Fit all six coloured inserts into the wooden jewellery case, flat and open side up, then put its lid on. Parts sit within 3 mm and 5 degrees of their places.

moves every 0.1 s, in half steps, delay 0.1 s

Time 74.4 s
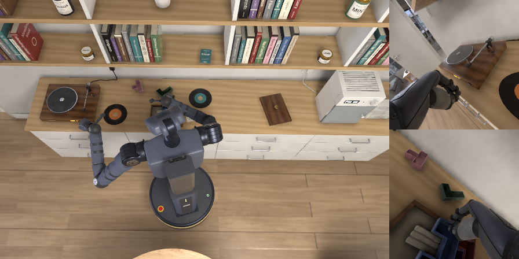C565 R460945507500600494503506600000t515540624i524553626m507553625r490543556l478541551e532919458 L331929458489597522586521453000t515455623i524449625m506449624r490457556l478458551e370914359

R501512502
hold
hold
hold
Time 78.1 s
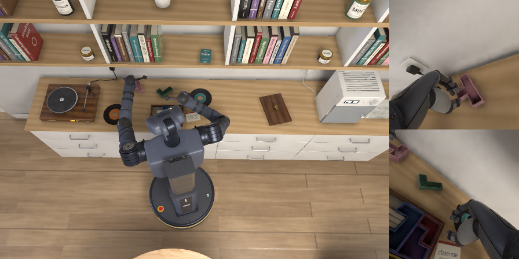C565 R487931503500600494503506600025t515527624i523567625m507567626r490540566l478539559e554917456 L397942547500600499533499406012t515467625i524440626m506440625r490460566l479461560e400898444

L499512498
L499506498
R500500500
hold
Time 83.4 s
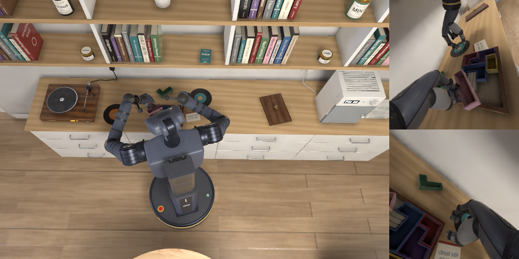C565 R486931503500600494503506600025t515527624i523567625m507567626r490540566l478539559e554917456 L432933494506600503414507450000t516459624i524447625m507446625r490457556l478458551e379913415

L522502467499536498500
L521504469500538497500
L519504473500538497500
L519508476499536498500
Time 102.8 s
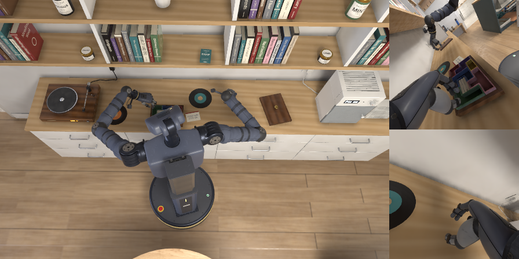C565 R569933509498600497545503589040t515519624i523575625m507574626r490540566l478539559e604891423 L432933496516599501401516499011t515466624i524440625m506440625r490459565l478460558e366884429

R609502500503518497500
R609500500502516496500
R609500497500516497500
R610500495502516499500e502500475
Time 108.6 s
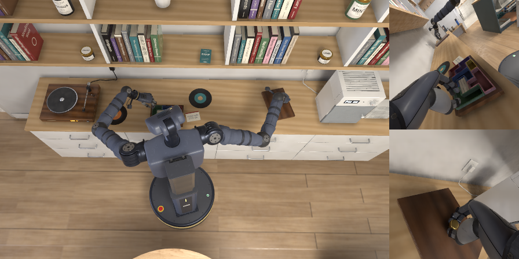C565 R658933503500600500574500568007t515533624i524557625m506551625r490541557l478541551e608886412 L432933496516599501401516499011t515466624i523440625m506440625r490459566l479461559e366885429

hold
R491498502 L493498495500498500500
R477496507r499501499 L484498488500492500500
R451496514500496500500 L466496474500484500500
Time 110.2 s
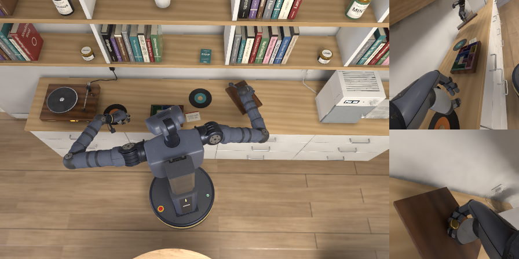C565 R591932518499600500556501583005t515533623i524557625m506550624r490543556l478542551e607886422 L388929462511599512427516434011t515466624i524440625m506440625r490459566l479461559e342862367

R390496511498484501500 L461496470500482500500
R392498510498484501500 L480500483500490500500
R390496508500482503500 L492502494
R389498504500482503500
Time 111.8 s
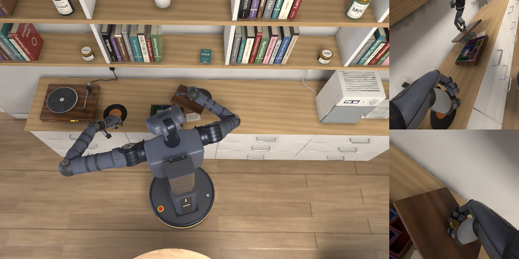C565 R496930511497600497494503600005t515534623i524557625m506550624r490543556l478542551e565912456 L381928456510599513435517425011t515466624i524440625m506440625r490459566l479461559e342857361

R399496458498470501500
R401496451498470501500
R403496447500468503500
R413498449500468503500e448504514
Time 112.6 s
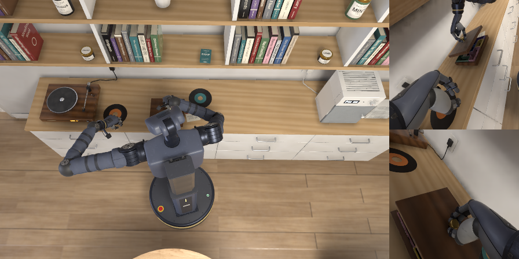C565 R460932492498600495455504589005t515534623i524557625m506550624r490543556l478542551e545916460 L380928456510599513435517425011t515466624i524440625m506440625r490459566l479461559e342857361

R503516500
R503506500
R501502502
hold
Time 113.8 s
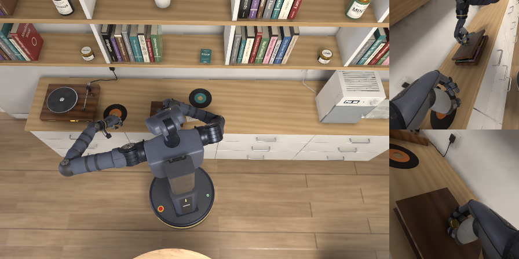C565 R460938491496600493457504590005t515534623i524557625m506550624r490543556l478542551e547919457 L381928456510599513435517425011t515466624i524440625m506440625r490459566l479461559e342857361

R501500502
R501502502498502501500t501515495i497488496
R503506500
R500510500
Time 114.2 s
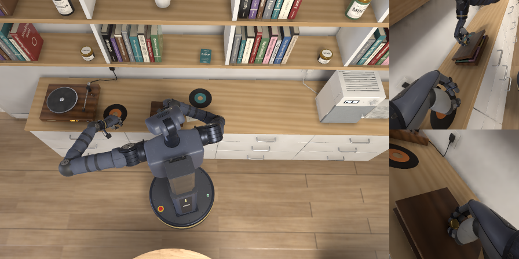C565 R460939491496600493458505591005t515534623i524557625m505550624r490543556l478542551e547919457 L381928456510599513435517425011t515466624i524440625m506440625r490459566l479461559e342857361

R497510500
R493506498
R490502501
R490500501
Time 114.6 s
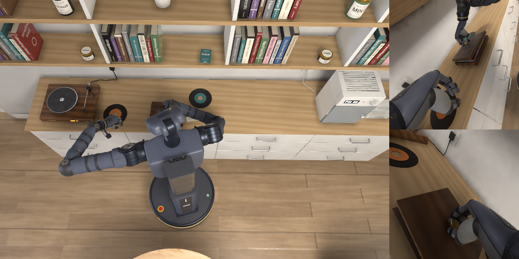C565 R460941491496600493458505591005t515534623i524557625m505550624r490543556l478542551e546919456 L381928456510599513435517425011t515466624i524440625m506440625r490459566l479461559e342857361

R492502499500498497500
R495504497500498494500
R499504493500500494500
R502502490
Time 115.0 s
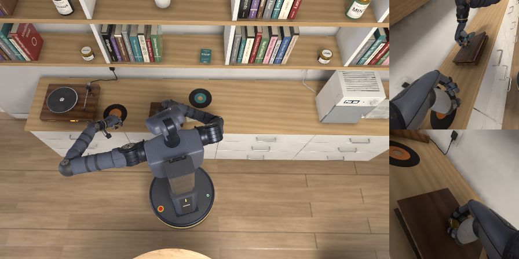C565 R458942491499600493457506590005t515534623i524557625m505550624r490543556l478542551e544919457 L381928456510599513435517425011t515466624i524440625m506440625r490459566l479461559e342857361

R502500490
R502500490502500499500
R502502493504500499500
R500504494507500499500
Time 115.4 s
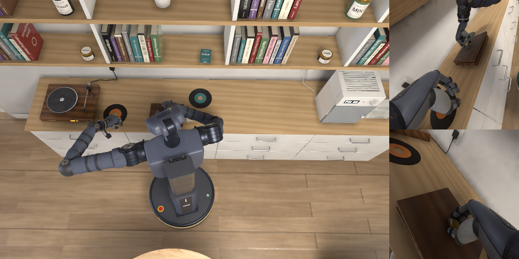C565 R458942489500600494458506590005t515534623i524557625m505551624r490543556l478542551e544920456 L381928456510599513435517425011t515466624i524440625m506440625r490459566l479461559e342857361

R500504497508500501500
R500504500508500501500i497487495
R501502502
R501502502502500499500
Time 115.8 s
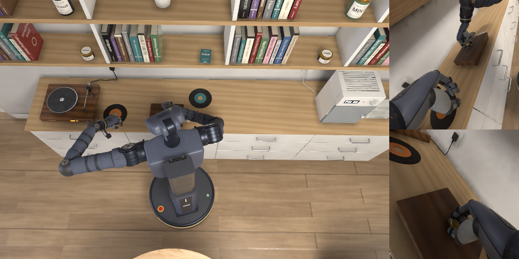C565 R458943489500600500458500591005t515534623i524557625m505551624r490543556l478542551e545921455 L381928456510599513435517425011t515466624i524440625m506440625r490459566l479461559e342857361

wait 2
Rt500512496i498490496m500497498
Rt500504499i499497499m500499499
Rt500499500i500501500m500501500
Rt500498500i500502500m500502500
R500502500t500497500i500503500m500504500
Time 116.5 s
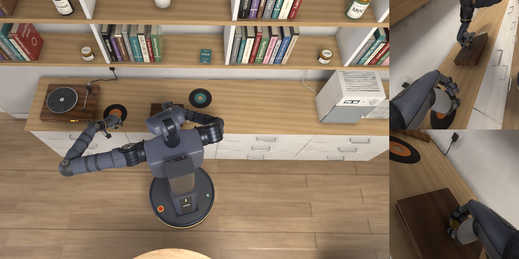C565 R459944489500600500458500591008t515532624i523558625m505552624r490543556l478542551e545921455 L381928456510599513435517425011t515466624i524440625m506440625r490459566l479461559e342857361

Rt500496500i500504500m500505500
Rt500486500i500514500m500520500r500498504l500498503
Rt500480500i500521500m500526500r500499503l500499503
Rt500479500i500521500m501518501r500498507l500499504
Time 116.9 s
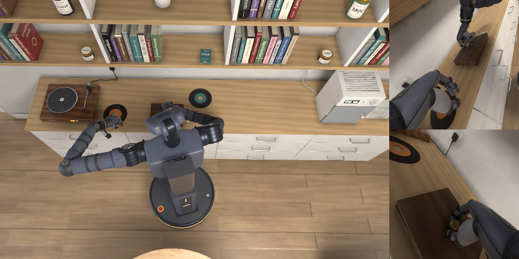C565 R459944489500600500458500591034t515521624i523570625m505569624r490542558l478541553e545921455 L381928456510599513435517425011t515466624i524440625m506440625r490459566l479461559e342857361

Rt500485500i500515500m501507501r500500504l501499502
Rt500499501i500509500r500500504l501498504
Rt500508501i500501500r500500502
Ri500493501r500500502l501499503
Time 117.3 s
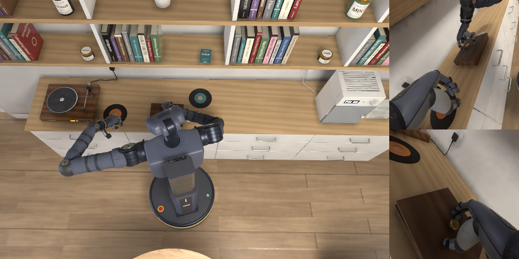C565 R459944489500600500458500591056t515510624i523585625m506577625r490541563l478539557e545921455 L381928456510599513435517425011t515466624i524440625m506440625r490459566l479461559e342857361

Ri500496501m500497500r500499502l500500502
Rt501514498i500493500m500493498r500500499l500501500
R501500502t502521496i500491498m500490497r500500497l501500497
R501492502501500502500t501520496i500489498l501501497
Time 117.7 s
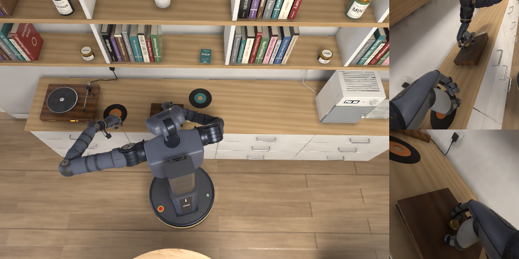C565 R459943489500600500458500591034t516524623i523576625m506570623r490541563l479539557e545921455 L381928456510599513435517425011t515466624i524440625m506440625r490459566l479461559e342857361

R500478500t499493501i500500501m500506501r500500502l500500502
R500456500t499486503m500509503r500500502l500500502
R498436501t499484502i500505501r500500502e484480527
R500424500t500494501r500500502l500500502
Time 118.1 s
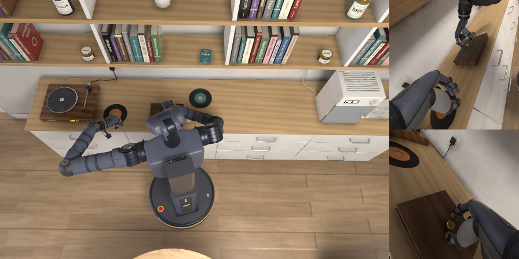C565 R459935489499600501458499591043t515518624i523576626m506576625r490541564l479539558e544918458 L381928456510599513435517425011t515466624i524440625m506440625r490459566l479461559e342857361

R500422500t500499500
R500434500r500499501
R500448500
R500466500t500501500
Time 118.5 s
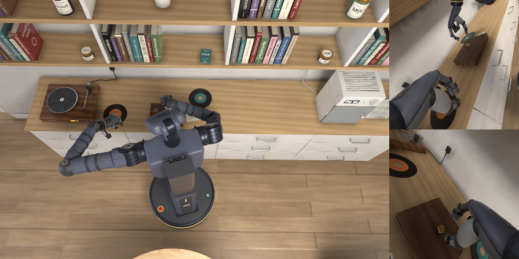C565 R459920489499600501458499591045t515517624i523576625m506576626r490540566l478539560e538914464 L381928456510599513435517425011t515466624i524440625m506440625r490459566l479461559e342857361

R500480500
R502490499
hold
R500500500
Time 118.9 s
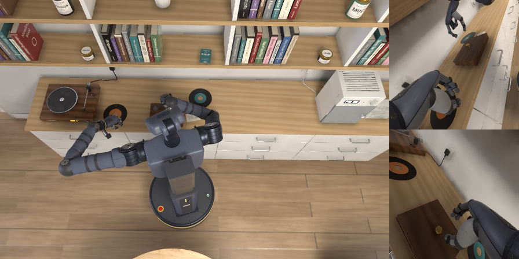C565 R459917489499600501458499591044t515517624i523576625m506576626r490540566l478539560e537913465 L381928456510599513435517425011t515466624i524440625m506440625r490459566l479461559e342857361

hold
hold
hold
hold
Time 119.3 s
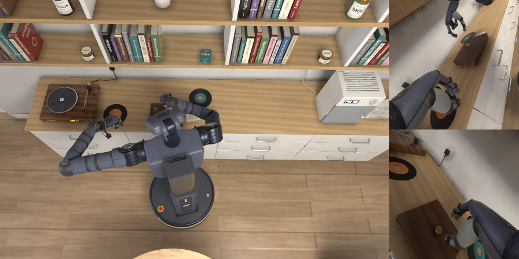C565 R459918489499600501458499591044t515517624i523576625m506576626r490540566l478539560e537913465 L381928456510599513435517425011t515466624i524440625m506440625r490459566l479461559e342857361

hold
hold
hold
hold
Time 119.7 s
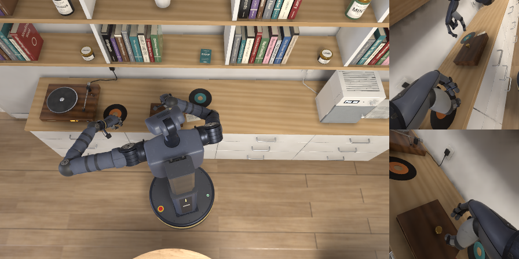C565 R459918489499600501458499591044t515517624i523576625m506576626r490540566l478539560e537913465 L381928456510599513435517425011t515466624i524440625m506440625r490459566l479461559e342857361

done
